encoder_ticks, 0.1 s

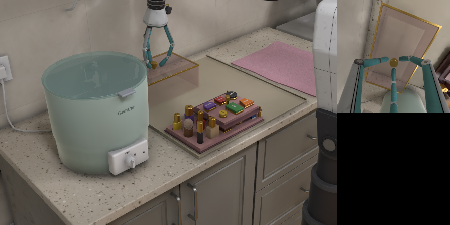R joints 80 17 -74 42 -105 86 43, 732 -98 122, 7 6 -100, -94 34 -4, 37, tips 0 -24 199, 22 12 200, -22 12 200. Torso joints 434. Base. Camera -387 1062 879, 58 -63 -51, -75 -66 -4
2961,2240,1205,2522,855,3028,2539,37,0,-24,199,22,12,200,-22,12,200,434,0,0,2048

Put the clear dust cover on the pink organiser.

2961,2240,1205,2523,854,3028,2539,36,0,-24,199,20,12,200,-20,11,200,434,0,0,2048
